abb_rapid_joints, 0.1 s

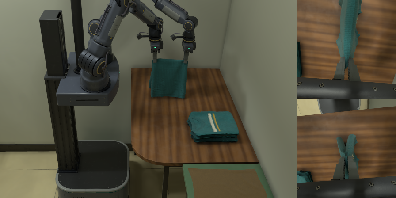R joints -51 42 -12 101 -11 50 48, 381 56 234, 4 0 -100, 0 100 0, 7. L joints -22 52 -5 70 -16 67 26, 557 55 234, -3 0 -100, 0 100 0, 7. Torso joints 586. Base. Camera 253 -1679 1163, 5 82 -57, 100 -4 3
T_ROB_R: MoveAbsJ [-50.8,42.1,-12.4,100.8,-11.0,49.9,48.1], vmax, fine, tool0;
T_ROB_R: g_MoveTo 6.9;
T_ROB_L: MoveAbsJ [-22.0,51.8,-5.1,70.3,-16.0,67.0,26.3], vmax, fine, tool0;
T_ROB_L: g_MoveTo 7.1;
Set_torso [586.3];
Set_base [0.0,0.0,0.0];

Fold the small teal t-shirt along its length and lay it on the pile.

T_ROB_R: MoveAbsJ [-50.7,40.3,-12.2,100.6,-11.1,51.8,47.0], vmax, fine, tool0;
T_ROB_R: g_MoveTo 6.2;
T_ROB_L: MoveAbsJ [-22.5,51.1,-5.1,69.4,-15.7,68.8,26.6], vmax, fine, tool0;
T_ROB_L: g_MoveTo 6.4;
Set_base [0.0,-0.1,0.0];
